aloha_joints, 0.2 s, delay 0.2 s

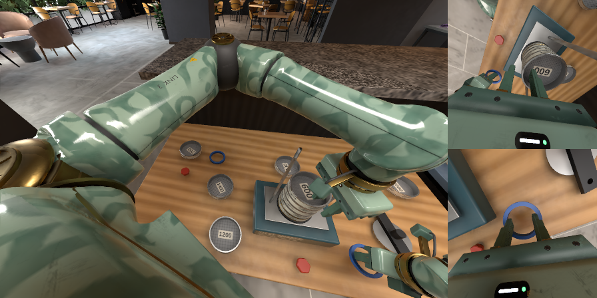R joints 98 53 -119 121 -141 66 42, 451 -226 62, 25 8 -97, 33 -94 1, 40. L joints 111 7 -96 102 128 -99 81, 411 -38 232, 2 -1 -100, 69 72 1, 30. Torso joints 262. Base. Camera 159 50 575, 51 43 -74, 64 -77 0
[1.932, 0.126, -1.681, 1.780, 2.233, -1.733, 1.407, 0.28, 1.716, 0.927, -2.085, 2.103, -2.467, 1.149, 0.734, 0.36, 0.262, 0.000, 0.000, 0.000]

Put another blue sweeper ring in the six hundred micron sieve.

[1.997, 0.275, -1.722, 2.135, 2.200, -1.644, 1.662, 0.28, 1.925, 0.877, -2.023, 2.280, -2.316, 1.314, 0.691, 0.40, 0.262, 0.000, 0.000, 0.000]
